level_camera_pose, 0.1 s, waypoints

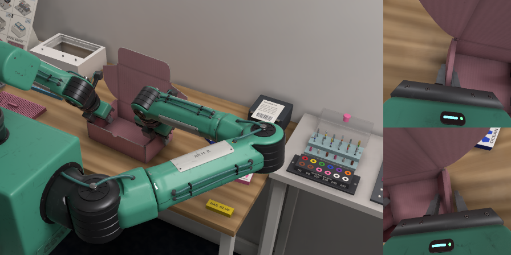R -66 951 1173, 13 91 39, 87 8 -49, 36. L -247 970 1291, 29 83 48, 86 0 -52, 9. Base. Camera 993, 2 61 79, 100 -4 0
R484738543513591539587508451036 L438743573529583548586500448009 B500500500

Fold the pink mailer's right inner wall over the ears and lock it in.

R486740544529583547585500447036 L439745573529582549586500449008 B501500500
